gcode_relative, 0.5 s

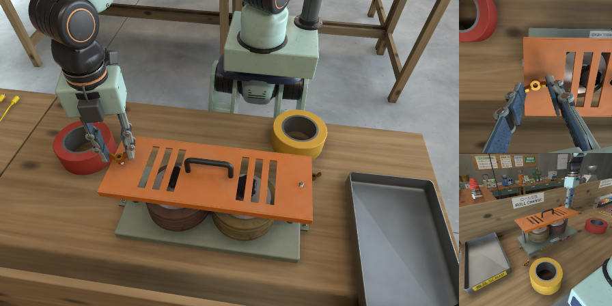R 523 -256 217, 1 0 -100, -28 96 -1, 38. Base. Camera 909 30 729, -63 -9 -77, -15 99 1

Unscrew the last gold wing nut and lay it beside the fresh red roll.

G91 G1 X0.4 Y-1.2 Z12.2 A0.0 B0.0 C0.0 S27.0
